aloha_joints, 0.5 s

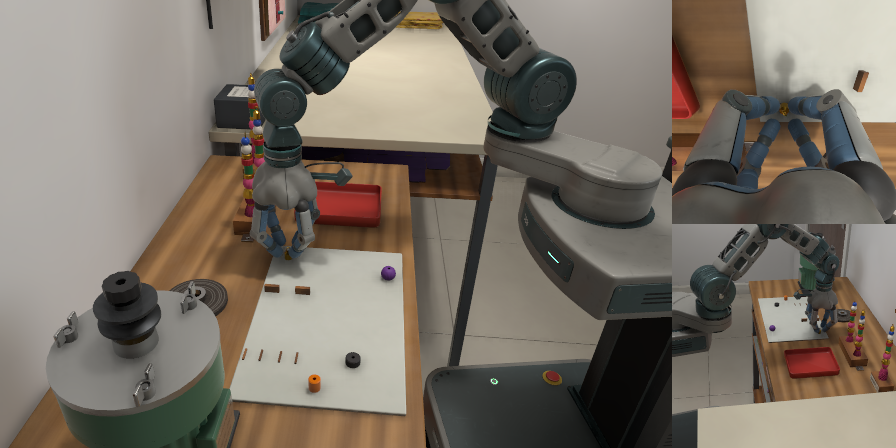R joints 48 -59 38 96 0 46 -24, 582 -47 38, -1 0 -100, 82 57 -1, 23, tips 0 -21 158, 21 0 157, 0 21 158, -21 0 157. Torso joints 520. Base. Camera 571 719 555, -8 -84 -53, -100 9 1
[0.844, -1.030, 0.670, 1.680, 0.001, 0.798, -0.427, 0.14, 0.000, -0.021, 0.158, 0.021, 0.000, 0.157, 0.000, 0.021, 0.158, -0.021, 0.000, 0.157, 0.520, 0.000, 0.000, 0.000]

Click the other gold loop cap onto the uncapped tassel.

[0.842, -1.029, 0.700, 1.687, 0.001, 0.757, -0.426, 0.13, 0.000, -0.018, 0.158, 0.019, 0.000, 0.158, 0.000, 0.018, 0.158, -0.019, 0.000, 0.157, 0.520, 0.000, 0.000, 0.000]
